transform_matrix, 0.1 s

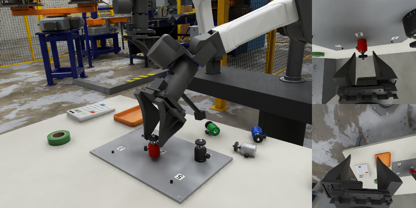R 357 -351 181, 7 -1 -100, 19 98 0, 75. L 628 8 54, 76 3 -65, -3 100 1, 49. Camera 973 473 354, -57 -75 -34, -78 62 -5
right matrix: -0.980 0.187 0.068 0.357 0.187 0.982 -0.008 -0.351 -0.068 0.004 -0.998 0.181; gripper: 0.075
left matrix: -0.655 -0.034 0.755 0.628 -0.017 0.999 0.030 0.008 -0.756 0.007 -0.655 0.054; gripper: 0.049

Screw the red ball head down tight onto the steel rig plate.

right matrix: -0.980 0.187 0.066 0.357 0.187 0.982 -0.009 -0.351 -0.067 0.004 -0.998 0.181
left matrix: -0.635 0.130 0.761 0.628 0.095 0.991 -0.090 0.006 -0.766 0.015 -0.642 0.053; gripper: 0.018
